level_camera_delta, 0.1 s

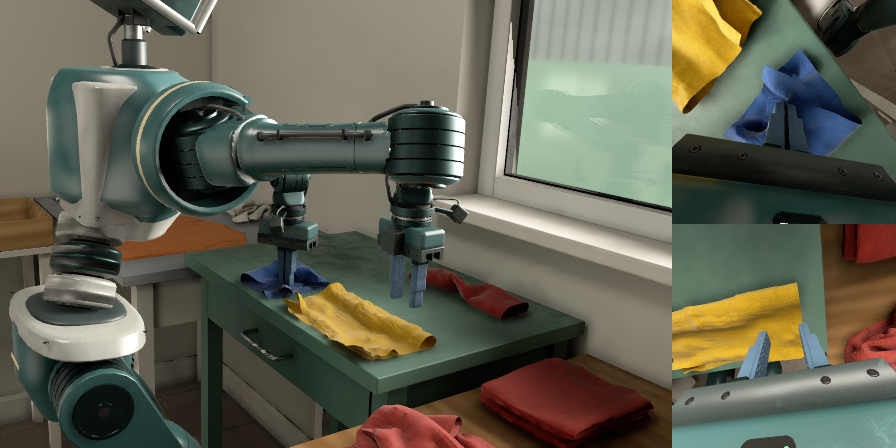R 130 381 1089, 0 100 0, 56 0 -83, 38. L -80 450 1349, 0 100 1, -91 -1 42, 2. Base. Camera 1291, 1 24 97, 100 -4 0

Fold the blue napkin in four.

R500500500 L497489499500505500498
